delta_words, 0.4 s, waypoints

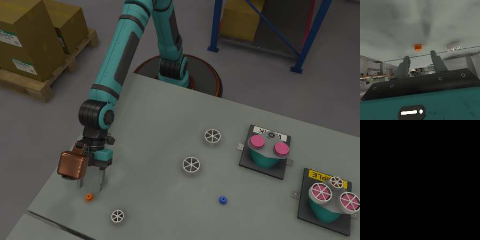R -277 840 368, -14 69 -71, 98 -1 -20, 53. Camera 884, 0 80 59, 100 0 0

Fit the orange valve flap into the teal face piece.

R left 4 down 4 near 3 tipaway 0
